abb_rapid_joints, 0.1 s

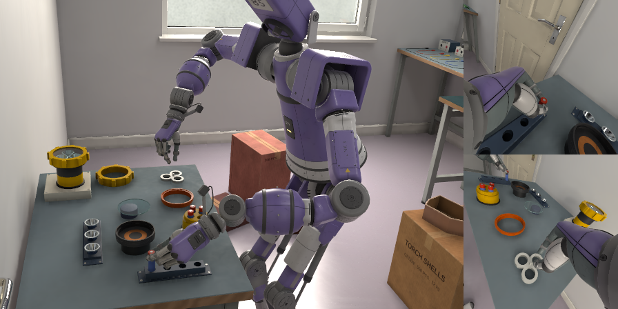R joints 41 89 -57 127 59 -23 27, 345 -255 72, -9 19 -98, 90 43 0, 6, tips 15 31 124, 16 61 125, 6 44 74, -10 40 66. L joints 30 43 -27 101 -4 -37 120, 573 256 68, 62 -53 -57, -65 -76 0, 4, tips 15 -33 124, 16 -60 125, 6 -44 71, -10 -40 62. Torso joints 465. Base. Camera 880 1245 794, -42 -82 -40, -90 43 6
T_ROB_R: MoveAbsJ [41.5,88.5,-57.0,126.7,59.2,-23.4,26.6], vmax, fine, tool0;
T_ROB_R: g_MoveTo 6.3;
T_ROB_R: Set_thumb [14.9,31.4,124.0];
T_ROB_R: Set_index [15.6,61.3,125.1];
T_ROB_R: Set_middle [6.2,44.0,74.1];
T_ROB_R: Set_ring [-9.8,39.8,65.7];
T_ROB_L: MoveAbsJ [29.9,43.2,-26.8,100.6,-3.6,-37.0,120.4], vmax, fine, tool0;
T_ROB_L: g_MoveTo 4.2;
T_ROB_L: Set_thumb [15.1,-32.8,123.9];
T_ROB_L: Set_index [15.5,-60.2,125.3];
T_ROB_L: Set_middle [6.2,-43.7,71.2];
T_ROB_L: Set_ring [-10.0,-40.2,62.5];
Set_torso [465.3];
Set_base [0.0,0.0,0.0];

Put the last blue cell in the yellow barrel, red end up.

T_ROB_R: MoveAbsJ [41.5,88.5,-57.1,126.7,59.2,-23.4,26.6], vmax, fine, tool0;
T_ROB_R: Set_thumb [14.9,31.4,123.9];
T_ROB_R: Set_index [14.8,61.7,125.7];
T_ROB_R: Set_middle [6.1,43.9,74.1];
T_ROB_R: Set_ring [-9.8,39.7,65.7];
T_ROB_L: MoveAbsJ [31.1,45.9,-27.6,104.2,-1.3,-40.3,121.0], vmax, fine, tool0;
T_ROB_L: g_MoveTo 0.0;
T_ROB_L: Set_thumb [16.2,-43.5,120.7];
T_ROB_L: Set_index [16.8,-49.9,122.1];
T_ROB_L: Set_middle [6.2,-43.7,68.8];
T_ROB_L: Set_ring [-10.0,-40.2,60.1];
